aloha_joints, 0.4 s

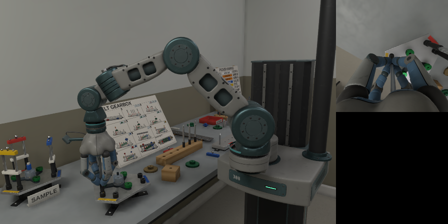R joints -15 71 36 84 0 60 131, 470 -332 115, 0 0 -100, -99 13 0, 6, tips 0 -13 156, 13 0 157, 0 12 157, -12 0 157. Torso joints 586. Base. Camera 901 335 492, -74 -64 -22, -65 76 -4
[-0.258, 1.239, 0.633, 1.458, 0.002, 1.052, 2.288, 0.04, 0.000, -0.013, 0.156, 0.013, 0.000, 0.157, 0.000, 0.012, 0.157, -0.012, 0.000, 0.157, 0.586, 0.000, 0.000, 0.000]

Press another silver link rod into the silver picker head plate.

[-0.257, 1.238, 0.645, 1.460, 0.002, 1.037, 2.289, 0.00, 0.000, 0.012, 0.139, -0.028, 0.001, 0.123, 0.000, -0.029, 0.122, 0.030, 0.001, 0.122, 0.586, 0.000, 0.000, 0.000]
